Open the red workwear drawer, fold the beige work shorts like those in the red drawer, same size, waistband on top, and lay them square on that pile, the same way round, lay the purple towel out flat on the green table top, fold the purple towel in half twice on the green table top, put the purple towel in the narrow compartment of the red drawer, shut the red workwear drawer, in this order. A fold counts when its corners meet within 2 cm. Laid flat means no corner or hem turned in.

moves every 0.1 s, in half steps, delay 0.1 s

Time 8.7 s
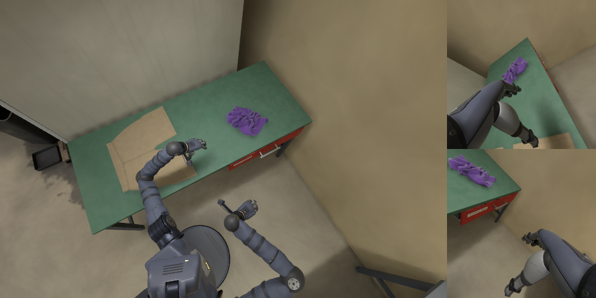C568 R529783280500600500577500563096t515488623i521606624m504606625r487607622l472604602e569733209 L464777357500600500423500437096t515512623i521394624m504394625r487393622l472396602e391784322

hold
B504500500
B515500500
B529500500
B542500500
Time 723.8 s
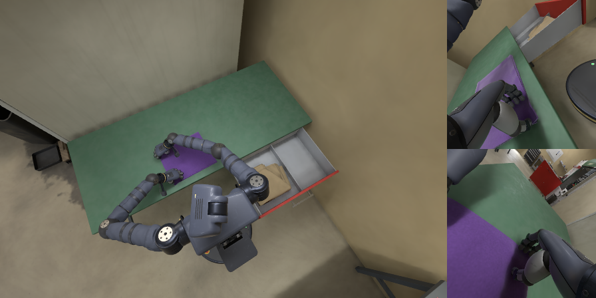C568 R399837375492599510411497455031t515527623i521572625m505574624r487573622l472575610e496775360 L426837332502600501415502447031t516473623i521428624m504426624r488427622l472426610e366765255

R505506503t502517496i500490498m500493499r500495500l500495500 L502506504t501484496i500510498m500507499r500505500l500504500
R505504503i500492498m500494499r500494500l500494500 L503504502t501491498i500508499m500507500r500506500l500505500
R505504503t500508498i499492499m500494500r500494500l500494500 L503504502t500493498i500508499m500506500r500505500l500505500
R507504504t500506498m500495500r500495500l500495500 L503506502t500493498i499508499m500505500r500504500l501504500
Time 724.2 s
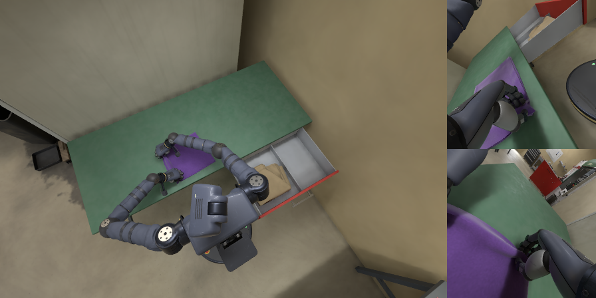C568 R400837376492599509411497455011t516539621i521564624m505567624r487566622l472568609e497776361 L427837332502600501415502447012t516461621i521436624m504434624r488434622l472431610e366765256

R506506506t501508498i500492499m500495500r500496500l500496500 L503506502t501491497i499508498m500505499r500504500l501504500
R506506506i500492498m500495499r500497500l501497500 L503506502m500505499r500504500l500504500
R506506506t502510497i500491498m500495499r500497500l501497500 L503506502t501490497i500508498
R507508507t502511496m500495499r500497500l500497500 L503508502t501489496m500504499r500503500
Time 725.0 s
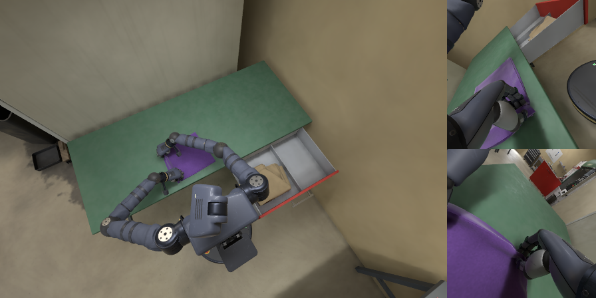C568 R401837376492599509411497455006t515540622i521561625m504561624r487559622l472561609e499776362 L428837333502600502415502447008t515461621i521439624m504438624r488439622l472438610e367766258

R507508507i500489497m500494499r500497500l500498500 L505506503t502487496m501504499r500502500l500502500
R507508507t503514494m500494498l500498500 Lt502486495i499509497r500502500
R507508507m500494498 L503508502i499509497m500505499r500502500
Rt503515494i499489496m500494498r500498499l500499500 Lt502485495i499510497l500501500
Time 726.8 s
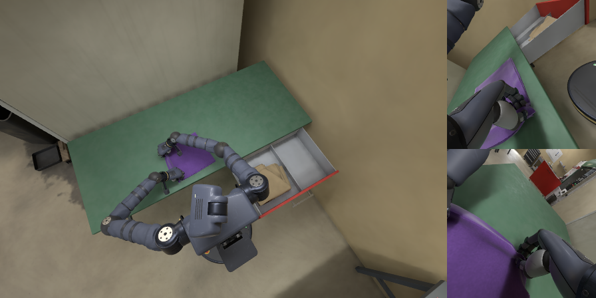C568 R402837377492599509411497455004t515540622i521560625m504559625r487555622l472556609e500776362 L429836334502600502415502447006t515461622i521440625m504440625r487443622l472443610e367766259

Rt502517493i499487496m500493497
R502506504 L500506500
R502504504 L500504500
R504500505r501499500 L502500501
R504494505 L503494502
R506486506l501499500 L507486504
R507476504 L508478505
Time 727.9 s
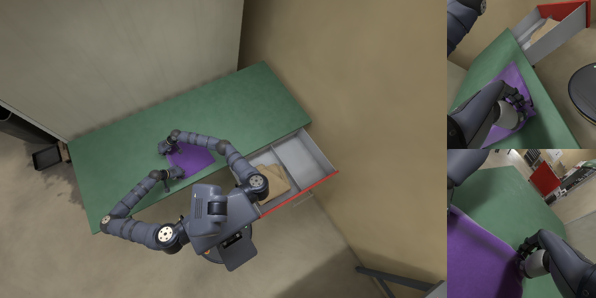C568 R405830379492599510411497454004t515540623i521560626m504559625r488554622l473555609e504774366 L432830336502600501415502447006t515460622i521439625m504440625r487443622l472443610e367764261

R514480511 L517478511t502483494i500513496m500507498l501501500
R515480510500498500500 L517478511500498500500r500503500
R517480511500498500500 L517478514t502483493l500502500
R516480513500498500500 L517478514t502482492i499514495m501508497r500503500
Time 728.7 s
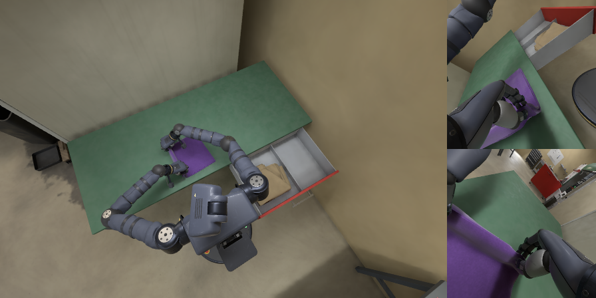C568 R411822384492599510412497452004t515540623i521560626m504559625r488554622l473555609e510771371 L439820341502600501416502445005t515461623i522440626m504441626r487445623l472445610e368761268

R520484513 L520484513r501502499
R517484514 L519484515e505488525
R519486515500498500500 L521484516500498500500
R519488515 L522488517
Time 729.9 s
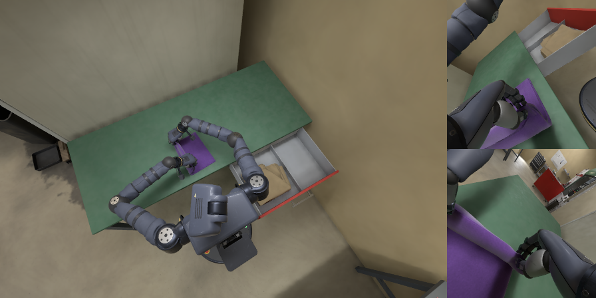C568 R424817393492599509415498447004t515540623i521560626m504559625r488553622l473555609e520770375 L453816351501600501417502444005t515461623i522440626m504441626r488446622l472446610e375761285

R519506515500498500500 L522508514
R516506513 L517508514
R512506508500498500500 L513506509
R507504504 L507504504
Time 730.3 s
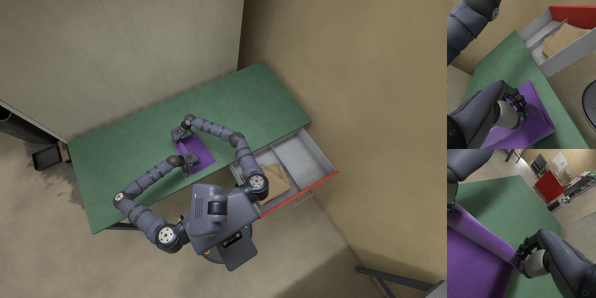C568 R428819396492599509416498446004t515540623i521560626m504559625r488553622l473555609e523770375 L457818354501600501418502443005t515461623i522440626m504441626r488446622l472446610e378763288

L503502502
hold
R500500500
hold
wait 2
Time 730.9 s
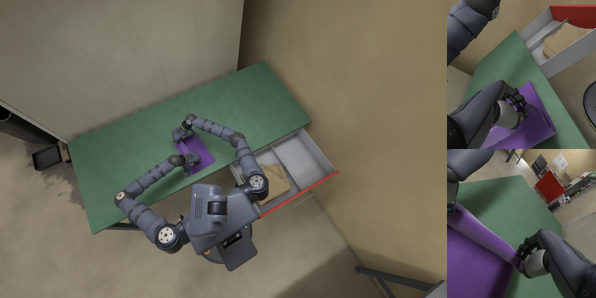C568 R429819396492599509416498445004t515540623i521560626m504559625r488553622l473555609e523770375 L458818355501600501418502443005t515461623i522440626m504441626r488446622l472446610e378763289

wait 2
L502500501
R502500501 L503500502
R503500502 L505500503500498500500
R505502503500498500500 L508500505
R507502504 L512500508
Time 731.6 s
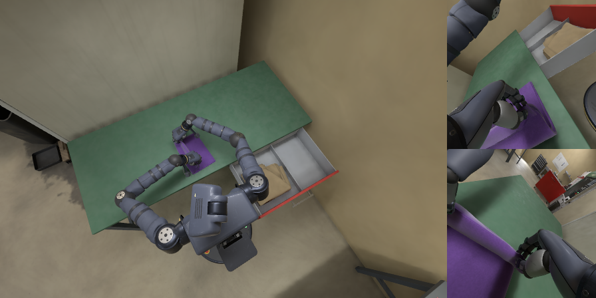C568 R429819397491599509417498445004t515540623i521560626m504559625r488553622l473555609e523771375 L459818356501600501418502442005t515461623i522440626m504441626r488446622l472446610e379763290

R507504504500498500500m501493497 L513500509
R508506505500498500500 L515502510500498500500
R508506505500496500500 L515502510
R508506505 L513504509
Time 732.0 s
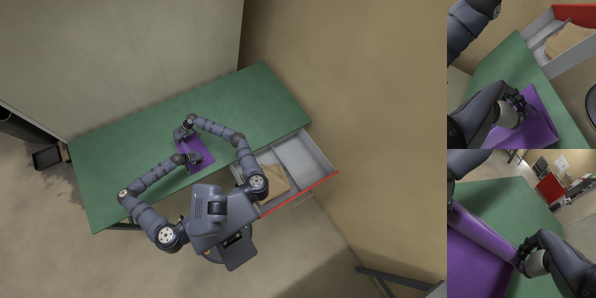C568 R431821398491599509418498443004t516540623i521560626m504559625r488553622l473555609e523771375 L462819358501600501419502442005t515461623i522441626m504441626r488446622l472446610e381764292

R508508505i499487495 L513506509
R508510505 L513508509
R507510504 L512510508
R505508503 L510510507
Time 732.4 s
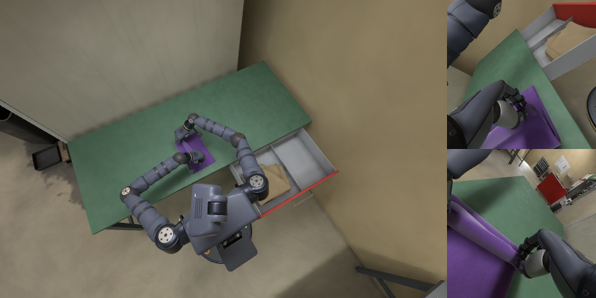C568 R433823399491599509418498443004t516540623i521560626m504559625r488553622l473555609e524772375 L465820360501600501419502442005t515461623i522441626m504441626r488446622l472446610e384765295

R505506503 L507508504
L503504502
R502502501 L502502501
hold
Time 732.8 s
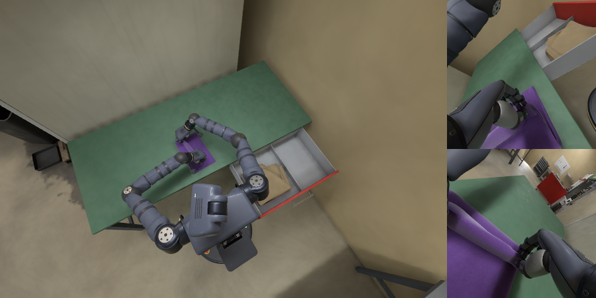C568 R433824399491599509418498443004t516540623i521560626m504559625r488553622l473555609e525772375 L466822360501600501419502442005t515461623i522441626m504441626r488446622l472446610e385766296

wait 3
R500500500 L503500499
Rt502518493
R502502501 L503502502
R503504502 L505502503
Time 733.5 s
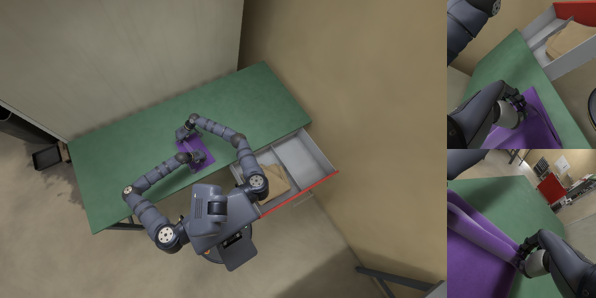C568 R434824400491599509418498443004t516540623i521560626m504559625r488553622l473555609e525772375 L466822361501600501419502442005t515461623i522441626m504441626r488446622l472446610e385766296

R503506502 L508502505
R503506502 L510504507
R503508502 L508504505
R505508503i499486495 L508504505
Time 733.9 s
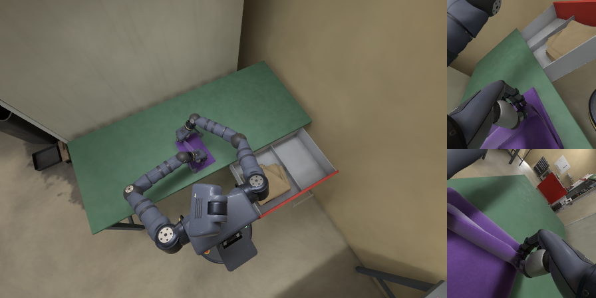C568 R434825400491599509418498443004t516540623i521560626m504559625r488553622l473555609e525773375 L468823362501600501419502442005t515461623i522441626m504441626r488446622l472446610e387767297

R503508502 L508506505
R503506502 L508506505
R503506502 L508506505e506496509
R503506502 L509508504
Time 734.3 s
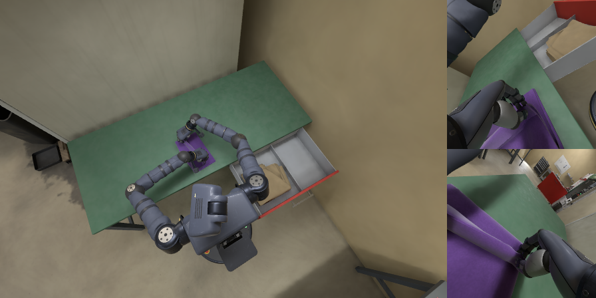C568 R435827401491599509418498443004t515540623i521560626m504559625r488553622l473555609e525774374 L470824363501600501419502442005t515461623i522441626m504441626r488446622l472446610e388767299

R503508502 L508508505
R503508502 L508506505
R503506502 L507506504
R502504501 L504506500
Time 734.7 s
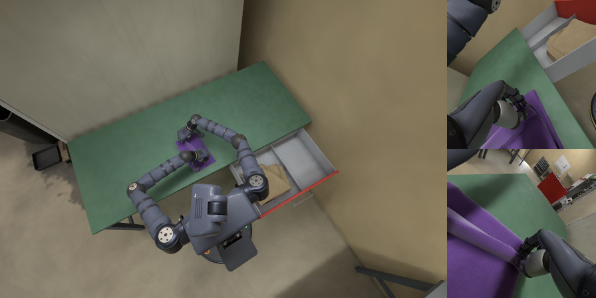C568 R436829401491599509418498443004t515540623i521560626m504559625r488553622l473555609e525774374 L471826364501600501419502442005t515461623i522441626m504442626r488446622l472446610e390768300

R502504501 L503504499
hold
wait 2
L502500501
L503502499
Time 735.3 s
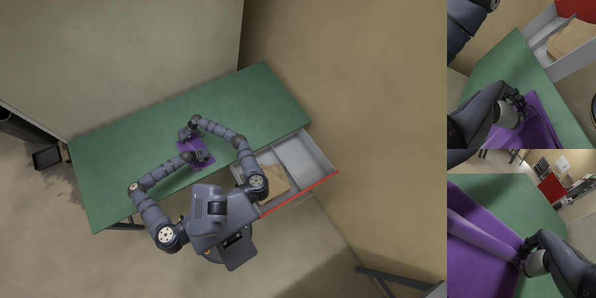C568 R436829401491599509418498443004t515540623i521560626m504559625r488553622l473555609e525775374 L472826364501600501419502442005t515461623i522441626m504442626r488446622l472446610e390768301

R500502500
L504504498
R501504498 L504506498
R501504498 L506506499
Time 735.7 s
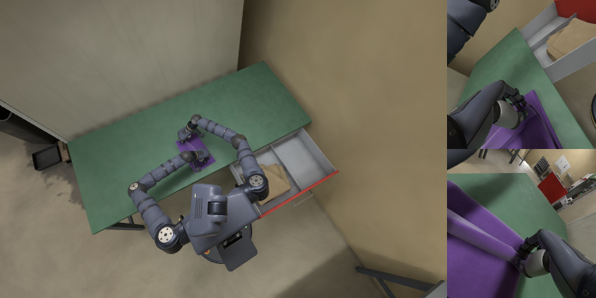C568 R436829401491599509418498443004t516540623i521560626m504559625r488553622l473555609e526775374 L472827364501600501419502442005t515461623i522441626m504442626r488446622l472446610e391769301

R503504499 L506506499
R503504499 L507506497
R501504498 L507506497
R501504498 L506504499
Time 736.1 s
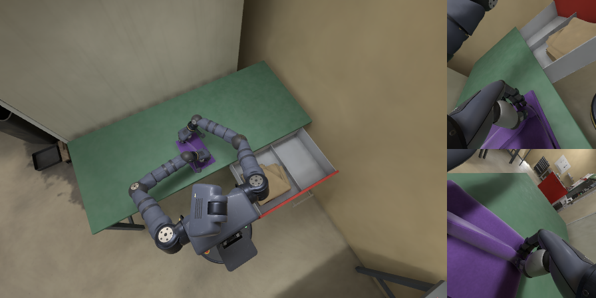C568 R437830401491599509418498443004t516540623i521560626m504559625r488553622l473555609e526775374 L473828364501600501419502442005t515461623i522441626m504442626r488446622l472446610e391769301

hold
L504502498
hold
L501500498
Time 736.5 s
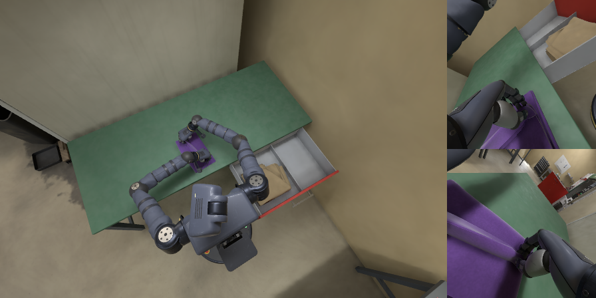C568 R437831401491599509418498443004t516540623i521560626m504559625r488553622l473555609e526776374 L474829364501600501419502442005t515461623i522441626m504442626r488446622l472446610e392770301

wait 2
L503498499t502481493m500507497
R500502500t501512496i500490497m500495498r500502500l499502500 Lt502487496i499509497m500504498r500500499l500497500
R502502501t500500499i500498499m500500499r500507500l499507500 L504500500t501499500i499502499m500499499r500494500l500494500
Rt500492501i500502499m500503499r500509499l500506500 Lt500506501i499498500m500497500r500493499l500493500
R502500501t499488501i500506499m500507499r500509499l500510500 L504500500t500511501i499493500m500493500r500490499l500490500
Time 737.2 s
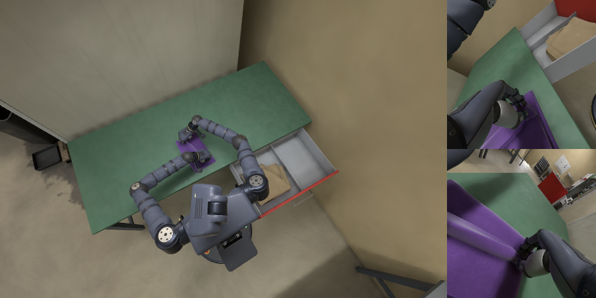C568 R437831401491599509418498443007t516538623i521560626m504560625r488558622l472559609e527776374 L474829364501600501419502442008t514463624i521440626m504440625r487442622l472441610e392770301

R502500501i500504500m500505500r500505500l500506500 Lt501508501i500496500m500496500r500496500l500494500
R503500502t499489501i500507501m500507501r500507500l500508500 L501498503t501509500i500493500m500494500r500493500l500492500
R503500502t500495500i500504500 L501498503t500503500i500498500m500498500r500497500l500496500
R503500502t500496500i500505500m500505500r500506500l500506500 L503498502t500505500i500495500m500494500r500494500l500493500
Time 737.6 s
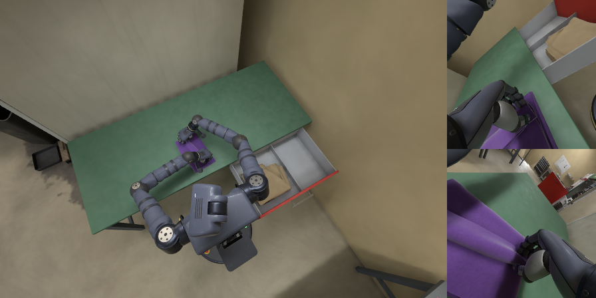C568 R438831401491599509418498443027t514525624i521567626m504567625r488567621l472569609e527776374 L474829365501600501419502442025t515474625i521433626m504434625r487433621l472432610e392770302

L503500502t500502500i500498500m500497500r500497500l500497500
R502500501t500496500i500505500m500504500r500505500l500505500 L503500502t500505500i500494500m500494500r500494500l501494500
R503500502m500504500 L503500502t500503500i500497500m500498500r500497500l501498500
Rt501495500i500505500m500505500r500505500l500505500 Lt500506500i500494500m500495500r500495500l500495499
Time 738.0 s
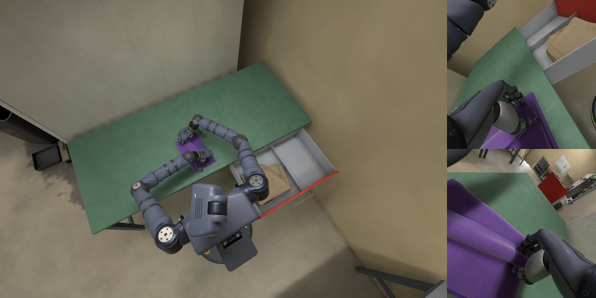C568 R438831402491599509418498443036t514521624i521572625m504572625r488573621l472575609e527776374 L475829365501600501419502442035t515478625i521428626m504428626r487427621l472425610e393770302

R502500501 L502500501
Rt500498500 Ll500497500
hold
hold
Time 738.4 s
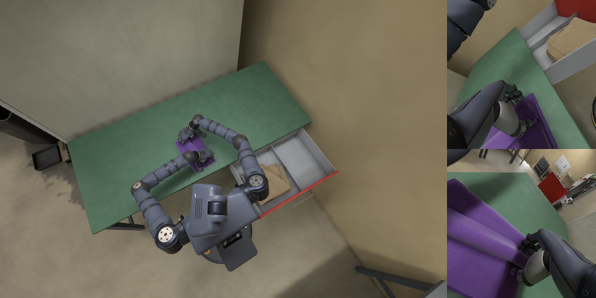C568 R439831402491599509418498443043t515518624i521576625m504576625r488577621l472579609e527776374 L476829365501600501419502442044t515482625i521424626m504424626r487424621l473421609e393770302

hold
R498498499t500497500i500503500m500503500r500502500l500503500 L498500499t500503500i500498500m500497500r500497500l500497500
R497496498t500496500i500504500m500504500r500504500l500504500 L497498498i500497500r500496500
R496496495t500495500i500505500m500504500r500505500l500504500 L497498498t500505500i500496500m500495500r500495500l500495500
R494496494m500503500l501503500 L497498498t500503500m500497500r500497500l500497500
R493498496t500496500i500504500m500504500r500504500l501504500e498492503 L496498495t500505500i500495500m500495500r500496500l500496500
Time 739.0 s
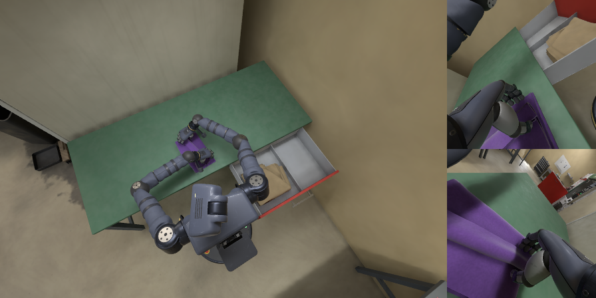C568 R438830401491599509418498443052t515513624i521581625m504580625r488581621l472583609e527775374 L475829365501600501419502442052t515486625i521420626m504420626r487419621l472417609e393770302

R493496496t500497500 L496498495t500503500i500497500m500497500
R495498497t500495500i500505500m500505500r500504500 L495498497t500505500i500495500m500495500r500495500l501498500
R493498496i500503500m500503500l500503500 Ll500497500
R493498496t500496500i500504500m500504500r500504500l500504499 L497500498t500505500i500496500m500496500r500496500l500496499
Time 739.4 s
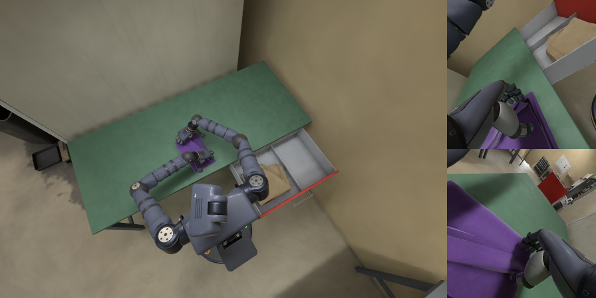C568 R437830401491599509418498443062t515509624i521585625m504585625r488586621l473587609e526774375 L474828364501600501419502442061t515491625i521415626m504415626r487414622l473413609e392770301

R495498497t500497500r500503500 L497500498i500497500r500497500l500497499
hold
hold
Rl500501500
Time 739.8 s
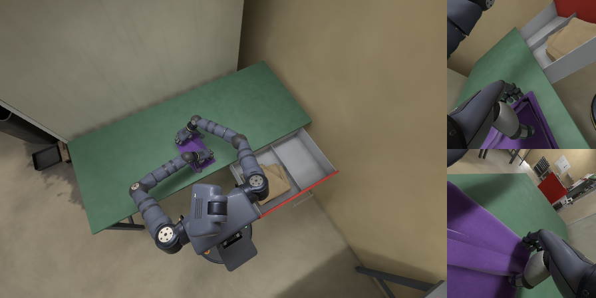C568 R436830400491599509418498443068t515505624i521588625m504588625r488589621l473590609e526774374 L474828364501600501419502442068t515495625i521412626m504412626r487411622l473412610e391770301

hold
hold
L502502501499500502500t500499500m500501500r500503500l499499500
L503502502497500505500t501492500i500503500m500502500r500505500l499502500
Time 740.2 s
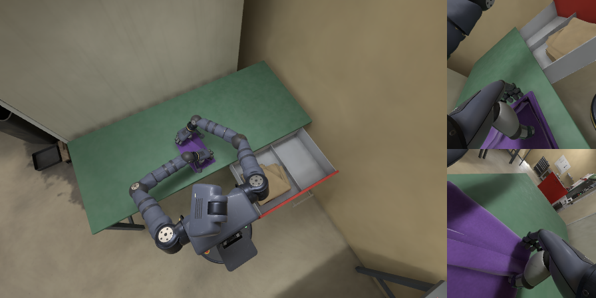C568 R436830400491599509418498443068t515505624i521588625m504588625r488589621l473591608e526774374 L474828364501600501419502442068t515495625i521411626m504412626r487411622l473412610e392770301

L502504504496500507500t500496500i500504500m500505500
L502504504494500506500t500496500m500505500r500505500l500502499
L505504503494500506500t500497500i500504500m500505500l500502499
L504502505497500505500i500504500m500505500r500505500l500504500
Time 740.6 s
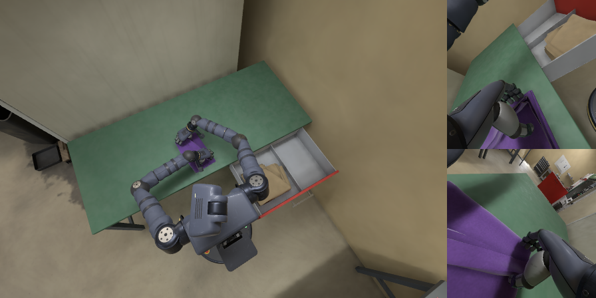C568 R436830400491599509418498443068t515505624i521588625m504588625r488589621l473591609e526774374 L474829365497600497419496442059t515490625i521415626m504417626r487417622l473415609e394769304

L505502503497500505500t500496500i500504500m500504500l500504500
L503502502496500507500t500496500i500504500m500505500r500505500l500505500
L502504504496500507500t500496500i500505500
L504504505497500505500t500496500i500505500m500505500r500505500l500505500
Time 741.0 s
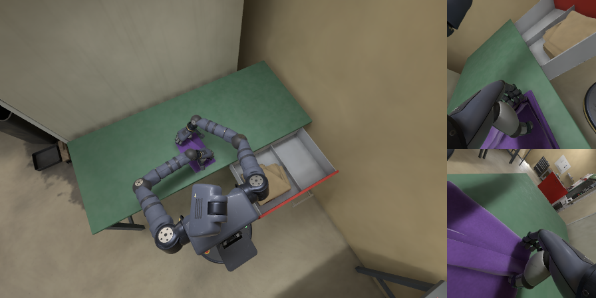C568 R436830400491599509418498443068t515505624i521588625m504588625r488589621l473591609e526774374 L475830365492600494419491442048t515485625i521421626m504423626r487423622l473421609e397768306

L504504505497500505500t500496500i500506500
L502502504496500507500t500496500i500506500m500505500r500505500l500505500
L502502504496502507500t500495500i500505500
L503504502497502505500t500495500i500505500m500505500r500505500l500504500
